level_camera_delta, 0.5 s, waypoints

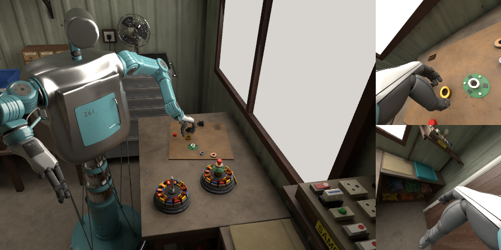R -344 523 513, 0 100 0, 79 0 -62, 96, tips 15 -12 123, 21 106 124, 4 106 125. L 21 900 1325, 0 100 -1, -77 -1 -64, 47, tips 14 -16 124, 24 -78 125, 7 -78 125. Base. Camera 960, 1 54 84, 100 -2 0

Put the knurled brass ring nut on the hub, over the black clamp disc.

R500500500 L502511512501495500497t501498500i500502500m500502500 B500500500
